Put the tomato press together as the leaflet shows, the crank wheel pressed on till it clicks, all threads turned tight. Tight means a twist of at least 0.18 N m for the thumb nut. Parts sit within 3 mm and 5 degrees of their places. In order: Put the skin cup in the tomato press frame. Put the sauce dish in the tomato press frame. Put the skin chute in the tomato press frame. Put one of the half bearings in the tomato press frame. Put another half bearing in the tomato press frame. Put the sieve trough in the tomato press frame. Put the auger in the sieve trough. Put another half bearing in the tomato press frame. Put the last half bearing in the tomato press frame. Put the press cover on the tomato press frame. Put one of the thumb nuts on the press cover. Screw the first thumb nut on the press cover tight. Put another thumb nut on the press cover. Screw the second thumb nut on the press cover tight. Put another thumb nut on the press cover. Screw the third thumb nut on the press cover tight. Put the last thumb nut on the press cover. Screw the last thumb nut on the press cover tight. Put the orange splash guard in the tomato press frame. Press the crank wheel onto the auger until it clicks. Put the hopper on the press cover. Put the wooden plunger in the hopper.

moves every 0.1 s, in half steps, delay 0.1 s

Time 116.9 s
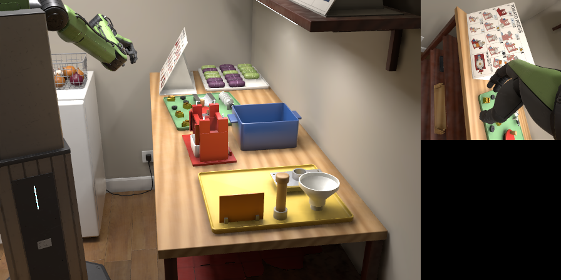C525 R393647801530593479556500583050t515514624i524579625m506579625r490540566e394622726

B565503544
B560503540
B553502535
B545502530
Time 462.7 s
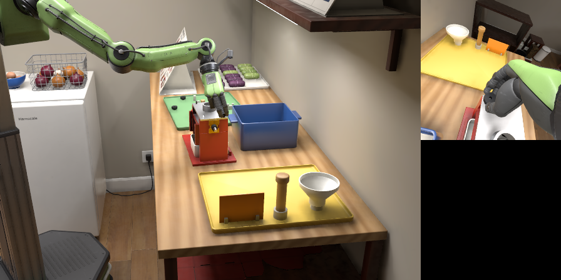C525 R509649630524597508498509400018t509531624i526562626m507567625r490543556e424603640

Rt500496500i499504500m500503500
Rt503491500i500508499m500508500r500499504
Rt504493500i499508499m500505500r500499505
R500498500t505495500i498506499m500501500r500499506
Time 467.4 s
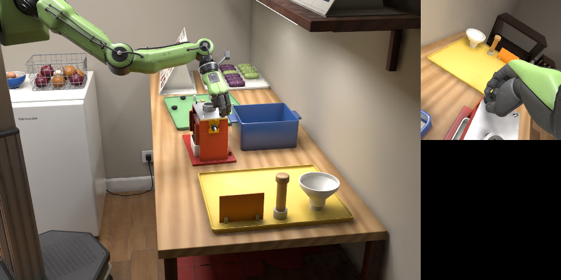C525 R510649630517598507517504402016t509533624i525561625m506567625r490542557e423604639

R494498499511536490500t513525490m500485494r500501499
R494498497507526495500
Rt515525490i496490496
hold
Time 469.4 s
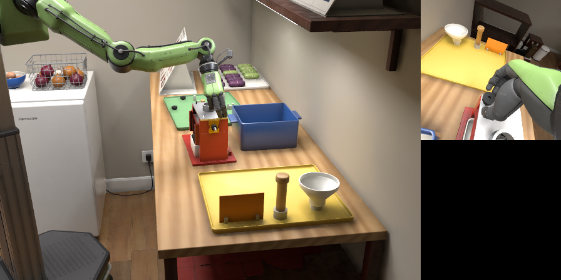C525 R509648630524597508497509400035t514522624i524572625m506572625r490540566e424603640

R500476500
R500474500
R500480500500502500500
hold
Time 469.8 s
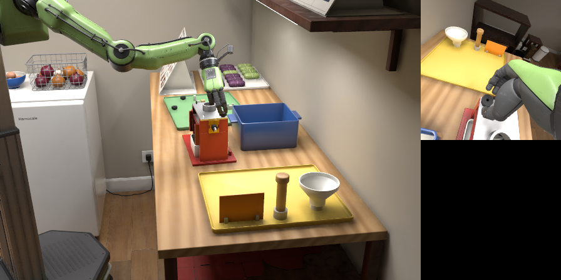C525 R509644630524597508497509400035t514522624i524572625m506572625r490540566e425602640

hold
hold
hold
R501494522501488504500t501497500i500503500m500503500
R502488546501476506500t501495500i500504500m500504500
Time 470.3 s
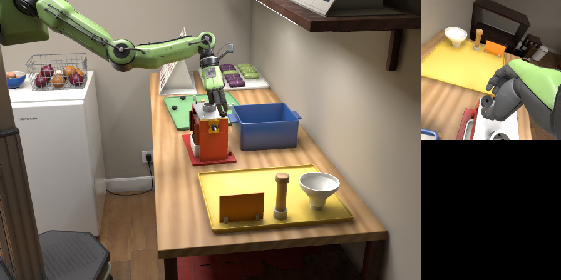C525 R509643631522597509499509400036t515522624i524572625m506572625r490540566e425602640

R501482564501468508500i500504500m500504500
R499480571501464510500
R500476573501462510500
R499474569501464508500
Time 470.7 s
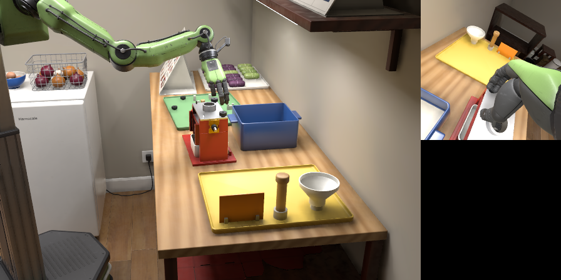C525 R509639647512598514527511404044t515517624i524576625m506576625r490540566e425603644

R497474569501464508500
R495474567499462508500
R493472566499462506500
R493470566499462506500
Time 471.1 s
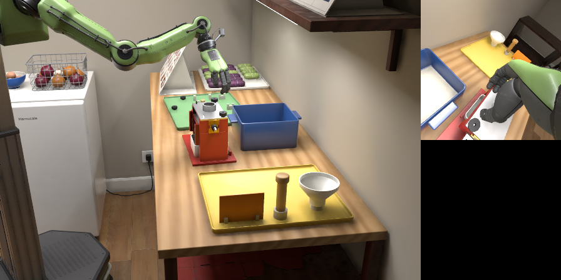C525 R507634659504599515548512413044t515517624i524576625m506576625r490540566e426604649

R490470564499462506500
R490468562499464504500
R488468560498464502500
R486466560496462503500
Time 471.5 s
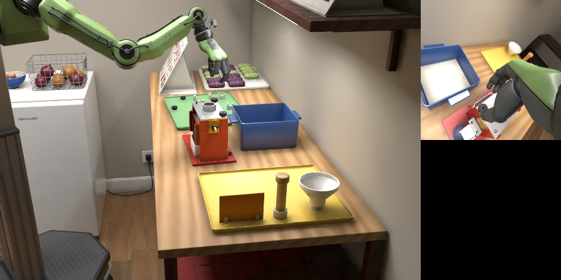C525 R505627672497599514569512429044t515517624i524576625m506576625r490540566e426604655

R483466557496462503500
R485468552496466503500
R490478534498478502500
hold
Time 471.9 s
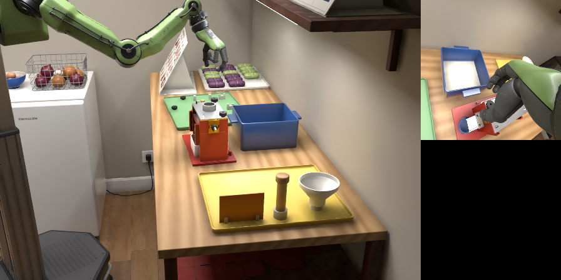C525 R502621682492599510584512446044t515517624i524576625m506576625r490540566e426604660

R500500502500498500500
hold
R500500500 B500500501
B503500510
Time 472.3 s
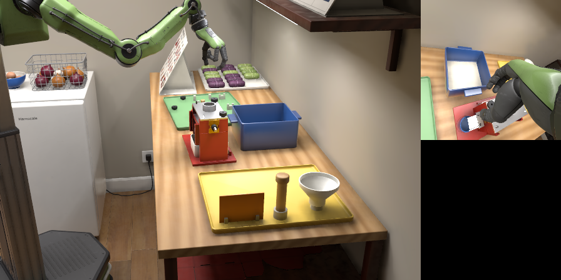C525 R502621682492599509584512447044t515517624i524576625m506576625r490540566e426604660

B508500526
B514501544
R503504508 B518501557
R503504510 B520501565
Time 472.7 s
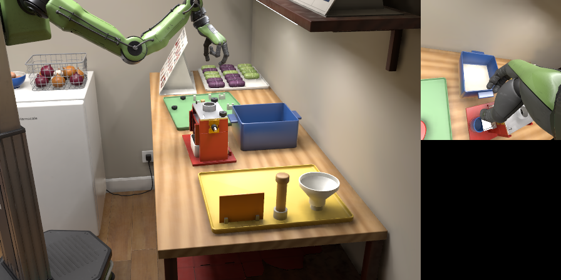C525 R504621706491599509590512457044t515517624i524576625m506576625r490540566e432604676

B521501567
B520501564
B517501554
B512501540
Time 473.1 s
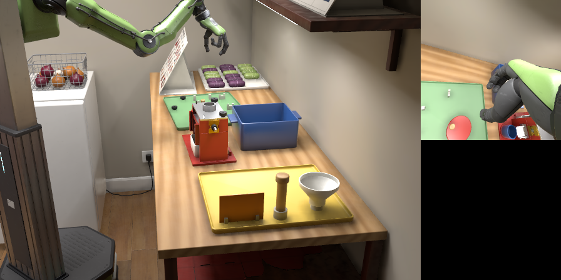C525 R503621747489599507596512474044t515517624i524576625m506576625r490540566e437604703

B507500522
R499496494
R500496492
hold
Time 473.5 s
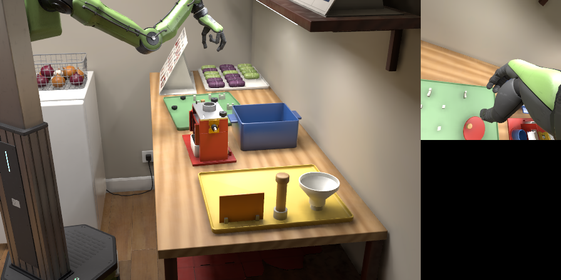C525 R502621755489599506597512478044t515517624i524576625m506576625r490540566e438604709

hold
hold
R495528524498488500500
R488554540498474500500
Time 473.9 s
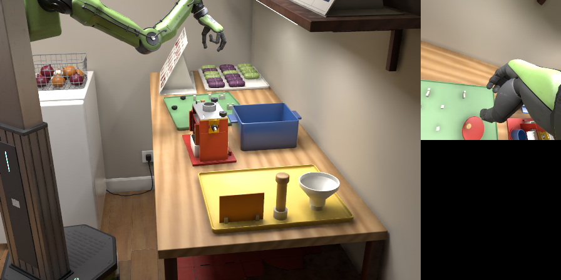C525 R501623756489599506597512481044t515517624i524576625m506576625r490540566e437605709

R481572551496466497500
R479576555498464498500
R472580558498464498500
R468582559498462498500
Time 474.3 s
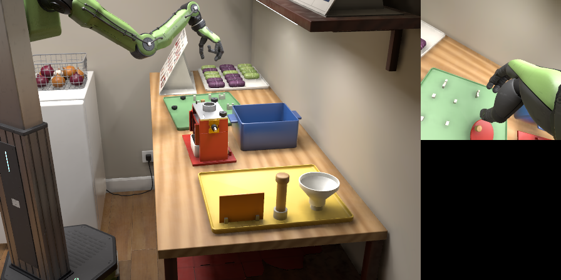C525 R496641769490599500599510509044t515517624i524576625m506576625r490540566e431612712

R464582556499462496500
R458582555501464496500
R454582554501464496500
R450582553501464496500
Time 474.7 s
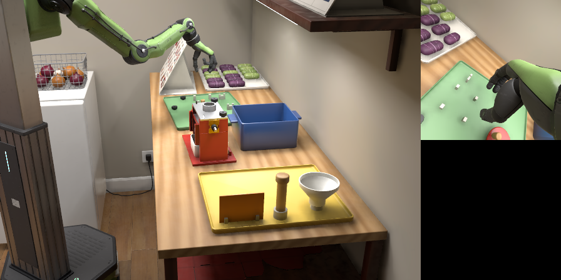C525 R489656778492600498594508532044t515517624i524576625m506576625r490540566e423618715

R445580550503466495500
R441578549503466495500
R438576544504466493500
R436572542504468493500
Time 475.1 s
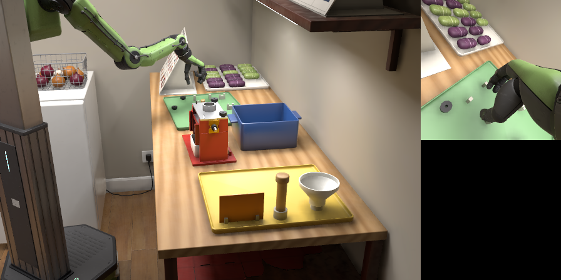C525 R477673789497600498583504555044t515517624i524576625m506576625r490540566e413624717

R440564535503474495500
R449550530505480495500
R468530518503488496500
hold
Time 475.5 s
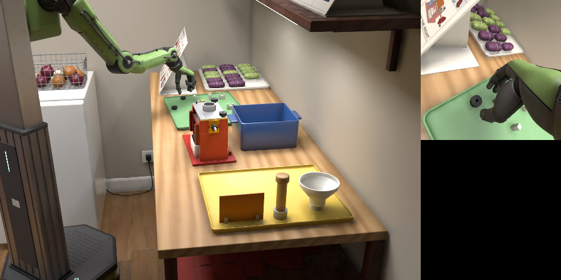C525 R467684794501600500574500568044t515517624i524576625m506576625r490540566e407628718

hold
hold
R494508507500498500500
R491518513500496500500
R492526511500496500500
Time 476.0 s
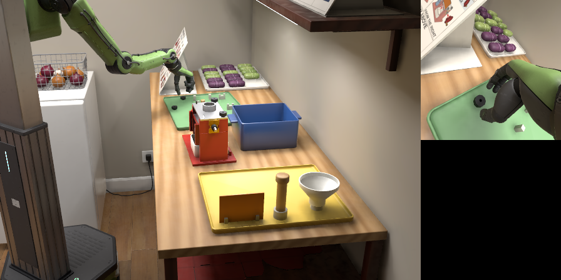C525 R466685795500600500573500569044t515517624i524576625m506576625r490540566e406628719

R497528505500498500500
R500526502
R500520500
hold
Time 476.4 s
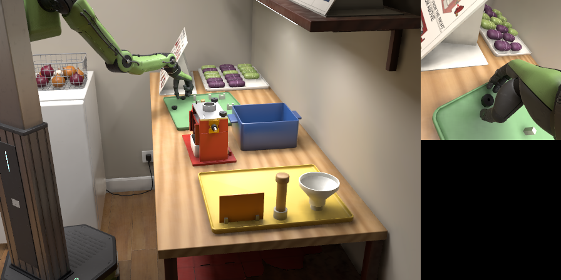C525 R466690796500600500572500570044t515517624i524576625m506576625r490540566e406627721

R500504500
R500500500
hold
Rt500504500i500496500m500496500
Rt500505500i500495500m500495500
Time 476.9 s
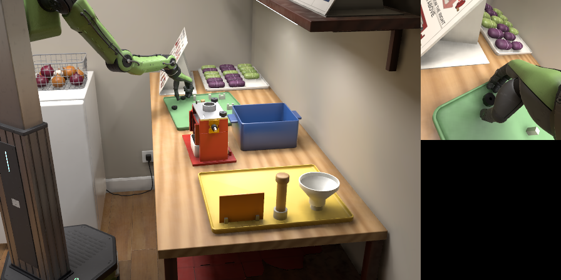C525 R466691796500600500572500570044t515517624i524576625m506576625r490540566e406627721

Rm500495500
Rt500504500i500495500m500495500
Ri500495500m500495500
Rt500503500i500495500m500495500
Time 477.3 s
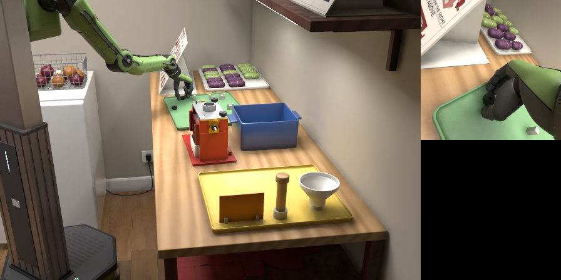C525 R466691796500600500572500570033t515522624i524570625m506570625r490540566e406627721

Rt500503500i500495500m500495500
Ri500495500m500495500
Rt499503500i500495500m500495500
Rt499503500i500495500m500495500
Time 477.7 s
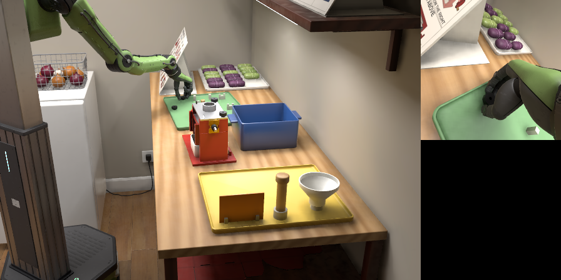C525 R466691796500600500572500570023t516525624i524564625m506564625r490540566e406627721

Rt500500501i500495500m500497500
Rt500499500i500495500m500500499
Rt500502500i500499500m500498500
Rt501510498i499497499m500495499r500500499
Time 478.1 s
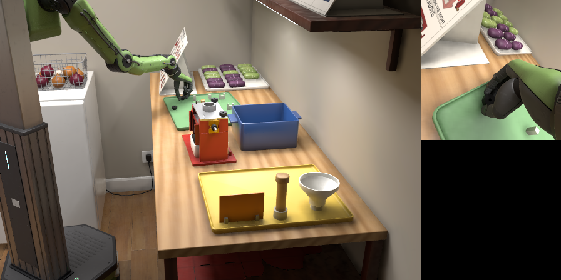C525 R466691796500600500572500570021t515524625i524559626m506562625r490540566e406627721

Rt501517496i498495498m500492497r500500497
hold
R500498500t501517496i499492498m499491497r500500497
R500484500m499491497r500500497
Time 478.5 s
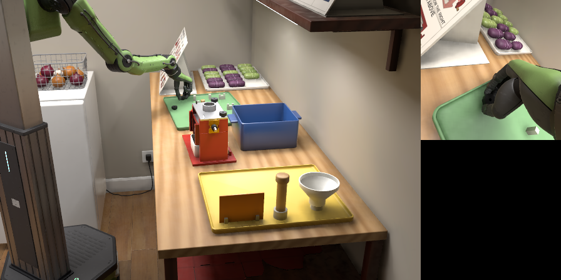C525 R466691796500600500572500570018t515527624i523559626m507561625r490540563e406627721

R500464500i499492497m499491496
R500442500m499490496r500500497
R505428497498504500500t501517495r500500497
R526436475495514503500t501518495
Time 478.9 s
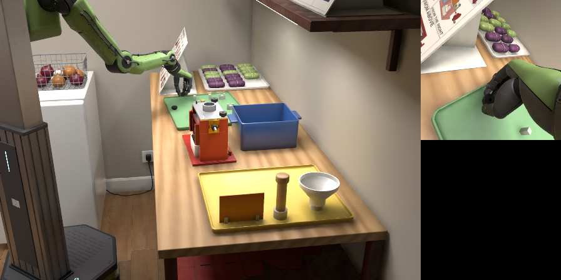C525 R466681796501600500572500569018t515527625i524558625m506560626r490541559e406628719

R549454449495526505500t501519495r500501497
R565468434494534507500i498492497m500490495
R568474428494536507500t501519494
R564472427493536507500r500501499
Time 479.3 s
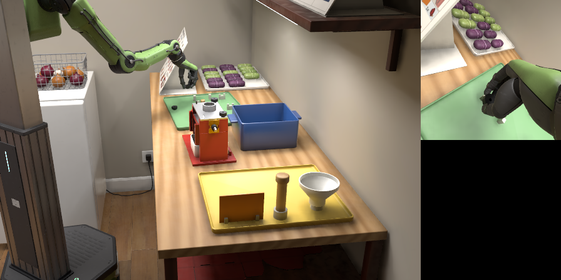C525 R476673785496600497584505554018t515527625i524559625m506560626r490541557e414626714

R562470427493538505500t501520494
R560468427495538503500i499491497r500502499
R558468424496538501500t501521494m500489495
R554464425496538501500
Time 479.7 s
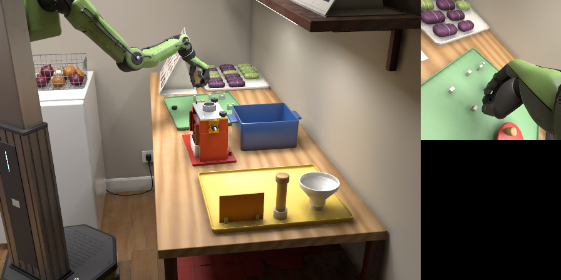C525 R490666768491599495596510526018t515527624i524558625m506560626r490543556e422622708

R552462427496538499500
R549458429498538500500
R546458428498538498500
R542456427498536498500
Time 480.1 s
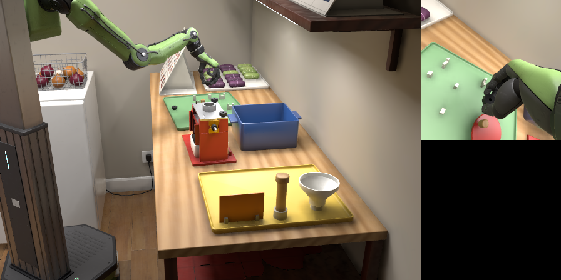C525 R499659755490599496599510501017t515527624i524558625m507560626r490544555e429617703

R540458426496536497500
R537456428498538498500
R535454430499538496500
R531452431499536494500
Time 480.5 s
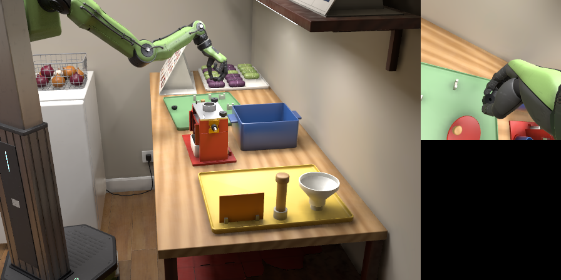C525 R508650740491600497596508474017t515527624i524558625m507560626r490544555e435612697

R529450430499536494500
R525450430499538494500
R522450431500538492500
R520450431500536492500
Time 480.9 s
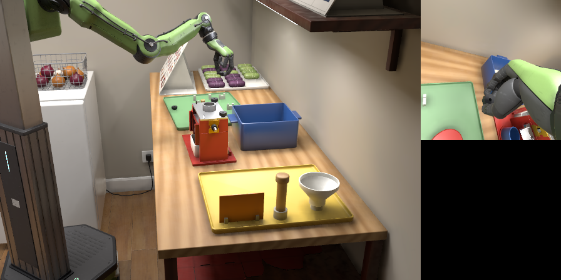C525 R514640726496600499586503449017t515527624i524558625m507560626r490544555e440607691

R517452436500532492500
R510468459499520496500
R503488486500508498500
R498500500
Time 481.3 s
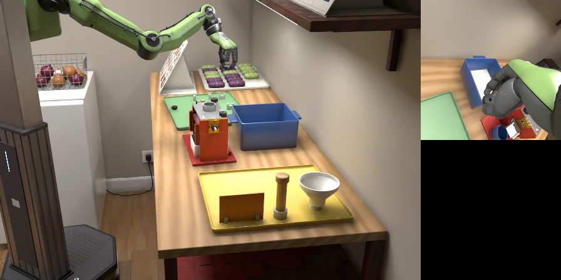C525 R517632715500600499575500434017t515527624i524558625m507560626r490544555e442603687

hold
R498500500
hold
hold
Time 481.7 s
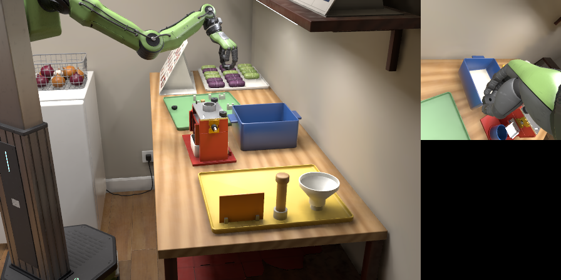C525 R517632716500600499575499433017t515527624i524558625m507560626r490544555e442603687

R500500498
hold
R498500500500500500500
hold
hold
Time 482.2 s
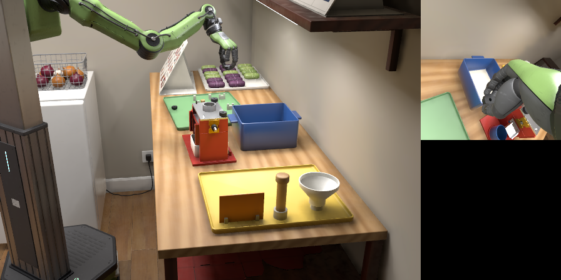C525 R517632715500600499575499433017t515527624i524558625m507560626r490544555e442604687

B497500496
B490500484
B481501466
R498496491 B471501448
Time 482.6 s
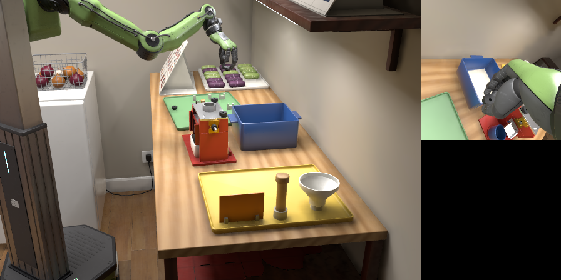C525 R516632710500600499573499432017t515527624i524558625m507560626r490544555e440604679

R498496486 B464502436
B460503430
B459503428
R498498504500500500500 B462503435
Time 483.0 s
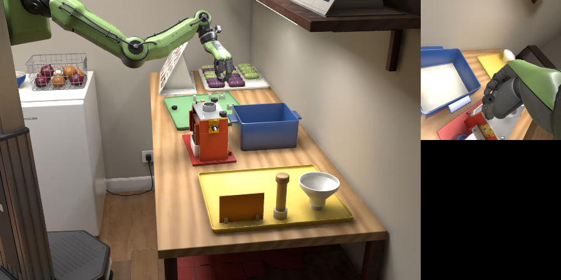C525 R507632660500600499559499419017t515527624i524558625m507560626r490544555e425603644

B468502445
B476501460
R503502508 B486501477
hold
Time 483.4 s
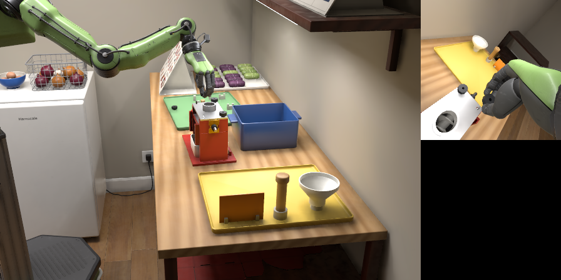C525 R492631624500600499547499412017t515527624i524558625m507560626r490544555e412603623

R504502510
hold
hold
hold
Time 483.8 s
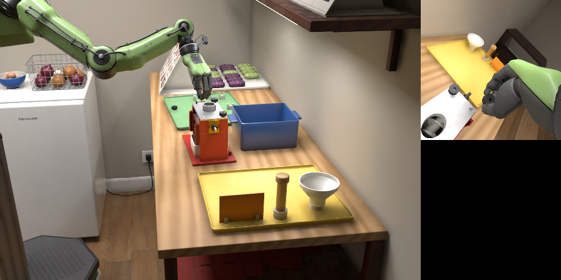C525 R492632624500600499546499411017t515527624i524558625m507560626r490544555e412604624

hold
hold
Ri498492497m499488494
hold
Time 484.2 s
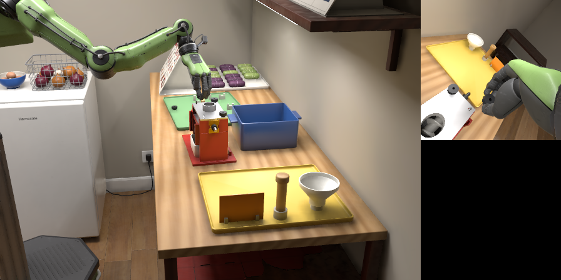C525 R492632624500600499546499411017t515527624i524558625m506560626r490544555e412604624

hold
R501520508502498500500
R507542517504498499500
R506554515504498499500
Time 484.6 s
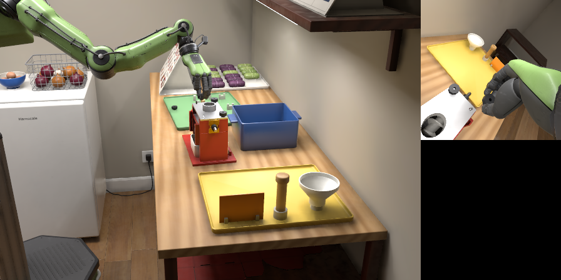C525 R492635625500600500547500412017t515527624i524558625m506560625r490544555e411605625

R503548506
R498530500
R498510500
hold
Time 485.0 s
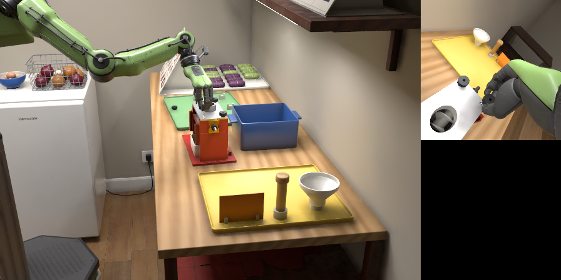C525 R492643626500600501548501412017t515527624i524558625m506560625r490544555e410607626

hold
hold
hold
hold
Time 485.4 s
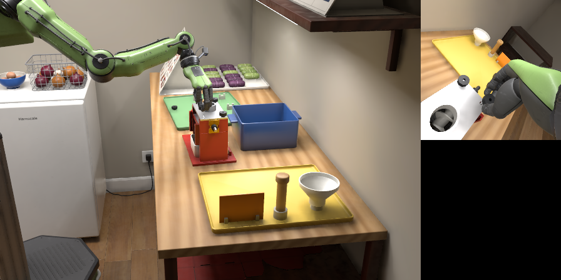C525 R492643626500600502548501412017t515527624i524558625m506560625r490544555e410607626

R502498502
hold
R500500502500500500500
hold
hold
